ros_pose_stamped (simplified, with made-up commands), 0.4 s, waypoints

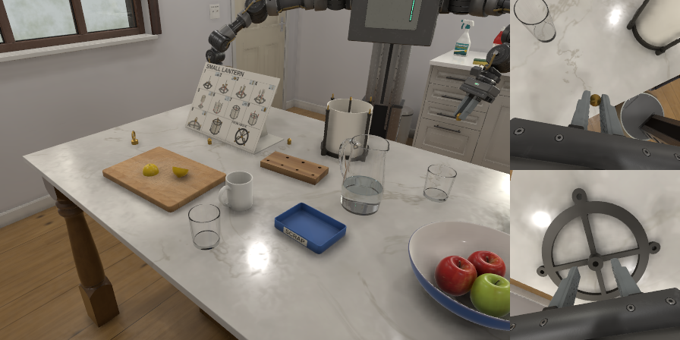R 326 -773 45, 0 1 -100, 88 48 0, 50. L 526 324 187, 30 -37 -88, -78 -62 0, 16. Base. Camera 1889 206 622, -79 -38 -48, -44 90 0
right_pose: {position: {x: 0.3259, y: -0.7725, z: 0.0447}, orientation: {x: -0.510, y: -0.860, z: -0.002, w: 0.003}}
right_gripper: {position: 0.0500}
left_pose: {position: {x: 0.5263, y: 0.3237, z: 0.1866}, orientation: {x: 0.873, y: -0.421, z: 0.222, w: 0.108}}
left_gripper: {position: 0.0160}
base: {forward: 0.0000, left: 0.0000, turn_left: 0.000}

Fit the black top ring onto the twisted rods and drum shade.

right_pose: {position: {x: 0.3256, y: -0.7718, z: 0.0196}, orientation: {x: -0.510, y: -0.860, z: -0.002, w: 0.001}}
right_gripper: {position: 0.0492}
left_pose: {position: {x: 0.5258, y: 0.3249, z: 0.1854}, orientation: {x: 0.873, y: -0.421, z: 0.222, w: 0.108}}
left_gripper: {position: 0.0000}
base: {forward: -0.0006, left: 0.0000, turn_left: -0.001}
